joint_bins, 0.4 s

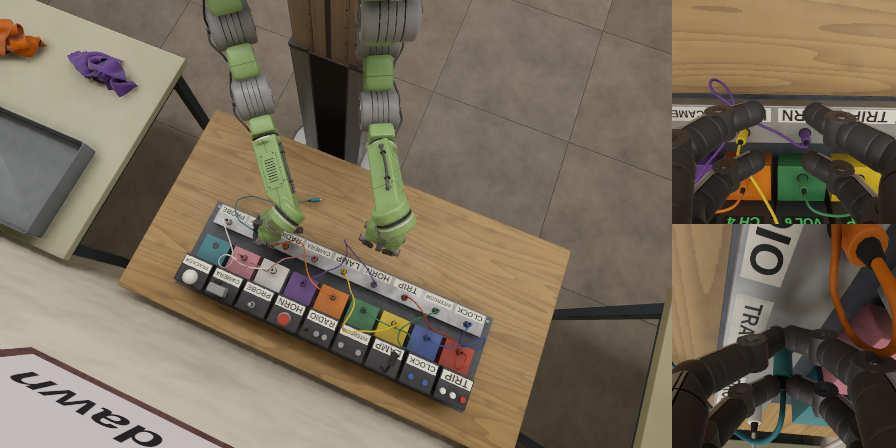R joints -39 17 30 36 13 -112 58, 500 18 67, 14 -40 -90, 94 34 0, 0, tips 18 -4 146, 18 5 146, -18 8 145, -18 -10 146. L joints 26 -26 74 65 60 -148 -56, 416 363 213, 0 0 -100, 1 100 0, 24, tips 18 20 147, 18 -20 147, -18 -20 147, -18 20 147. Torso joints 831. Base. Camera 656 338 1237, -23 -10 -97, -40 92 0

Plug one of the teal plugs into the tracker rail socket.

128 128 128 128 128 128 128 20 128 113 134 128 148 138 128 147 137 128 110 137 128 128 128 128 128 128 128 49 128 128 128 128 128 128 128 128 128 128 128 128 128 128 128 128
